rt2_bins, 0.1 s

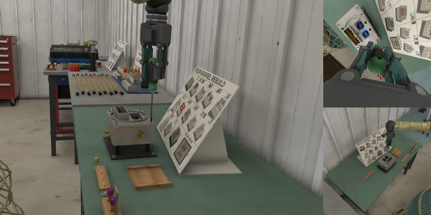R 770 59 272, -1 -1 -100, 95 -31 -1, 31. Base. Camera 1010 -857 413, -21 94 -26, 97 24 6

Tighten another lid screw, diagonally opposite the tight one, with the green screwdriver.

0 129 128 128 128 128 168 255 128 128 128
